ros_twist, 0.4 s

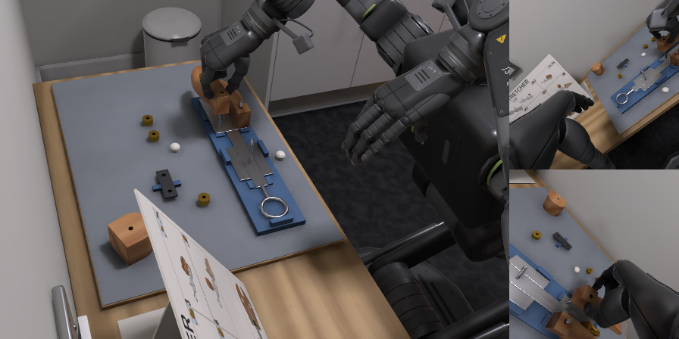R 481 -178 110, 5 -14 -99, 99 14 3, 10, tips 15 30 124, 15 65 125, 7 45 62, -10 42 56, -22 42 51. L 310 106 209, 0 0 -100, -100 0 0, 96, tips 15 12 123, 21 -106 124, 4 -106 125, -13 -107 122, -28 -104 102. Camera 715 605 718, -27 -66 -70, -95 30 9

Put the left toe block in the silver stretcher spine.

right_twist: {linear: {x: -0.001, y: 0.001, z: -0.005}, angular: {x: 0.00, y: 0.00, z: 0.00}}
right_gripper: {position: 0.000}
right_thumb: {thumb_x: 0.000, thumb_y: 0.000, thumb_z: 0.000}
right_index: {index_x: 0.000, index_y: 0.000, index_z: 0.000}
right_middle: {middle_x: 0.000, middle_y: 0.000, middle_z: 0.000}
right_ring: {ring_x: 0.000, ring_y: 0.000, ring_z: 0.000}
right_little: {little_x: 0.000, little_y: 0.000, little_z: 0.000}
left_twist: {linear: {x: 0.000, y: 0.000, z: 0.000}, angular: {x: 0.00, y: 0.00, z: 0.00}}
left_gripper: {position: 0.096}
left_thumb: {thumb_x: 0.000, thumb_y: 0.000, thumb_z: 0.000}
left_index: {index_x: 0.000, index_y: 0.000, index_z: 0.000}
left_middle: {middle_x: 0.000, middle_y: 0.000, middle_z: 0.000}
left_ring: {ring_x: 0.000, ring_y: 0.000, ring_z: 0.000}
left_little: {little_x: 0.000, little_y: 0.000, little_z: 0.000}
